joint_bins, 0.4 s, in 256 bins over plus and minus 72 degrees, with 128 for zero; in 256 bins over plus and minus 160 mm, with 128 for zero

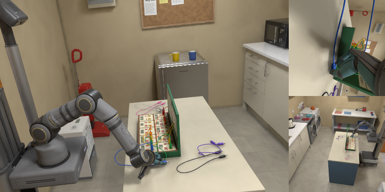R joints 12 54 -6 96 -91 -60 -28, 565 13 11, 75 18 -64, -24 97 0, 4, tips 13 26 105, 13 49 107, 6 37 62. Torso joints 543. Base. Camera 495 -974 756, 1 93 -37, 99 -5 -9

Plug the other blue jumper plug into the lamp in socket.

128 128 128 128 128 128 128 0 129 142 123 131 115 122 128 128 125 128 128 128 128
